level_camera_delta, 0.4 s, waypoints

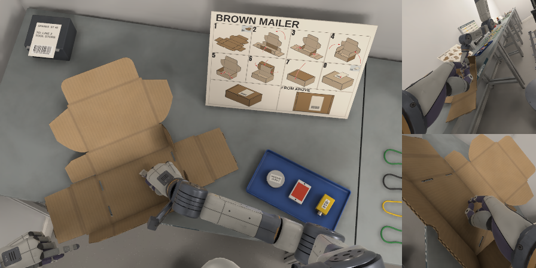R -127 1238 282, -4 100 3, -67 -5 74, 0, tips 32 78 94, 29 109 122, 5 40 64, -10 38 59, -22 37 55. L -377 1170 100, 49 85 22, -77 53 -35, 0, tips 33 -78 95, 29 -110 122, 5 -40 64, -10 -37 59, -22 -37 55. Camera 1245, -1 94 33, 100 1 0

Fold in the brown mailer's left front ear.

R505512498496499495500t501500500i498485503m500500500r500500500l500499500 L524573508500500501500t500500500m500500500r500500500l501500500
